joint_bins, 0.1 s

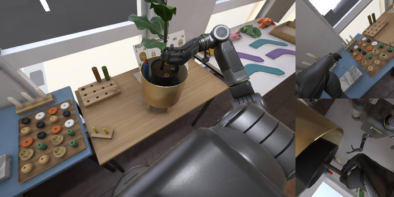R joints 3 55 29 96 129 -91 -150, 398 -384 363, 81 55 -19, -57 81 -13, 7, tips 15 35 124, 20 58 125, 6 57 125, -12 57 122, -27 54 109. L joints 101 97 -87 121 89 -65 11, 372 401 339, 0 0 -100, -97 26 0, 96, tips 14 31 112, 21 -124 112, 4 -125 113, -13 -125 110, -29 -121 89. Torso joints 315. Base. Head -36 52. Camera 63 -45 678, 48 -36 -80, -59 -81 1

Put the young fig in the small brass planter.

127 127 128 128 127 128 127 0 128 128 128 128 128 128 128 128 128 128 128 128 128 128 128 128 128 128 128 128 128 128 255 128 128 128 128 128 128 128 128 128 128 128 128 128 128 128 128 128 128 128 128 128
